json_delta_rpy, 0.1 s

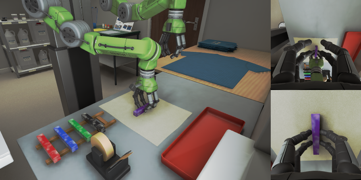R 476 0 21, -1 0 -100, -100 2 1, 20, tips 18 -17 146, 18 18 147, -18 18 147, -18 -18 146. L 471 171 224, 0 0 -100, 100 0 0, 23, tips 18 20 147, 18 -19 146, -18 -19 146, -18 19 146. Base. Camera 849 -459 425, -60 64 -48, 72 69 1

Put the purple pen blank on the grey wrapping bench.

{"right": {"position": {"x": -0.5, "y": -1.0, "z": 11.8}, "rotation": {"roll": 0.0, "pitch": 0.0, "yaw": -0.2}, "grip": 0.23, "thumb": {"thumb_x": 0.0, "thumb_y": -1.7, "thumb_z": 0.0}, "index": {"index_x": 0.0, "index_y": 1.7, "index_z": 0.0}, "middle": {"middle_x": 0.0, "middle_y": 1.6, "middle_z": 0.0}, "ring": {"ring_x": 0.0, "ring_y": -1.6, "ring_z": 0.0}}, "left": {"grip": 0.19}}
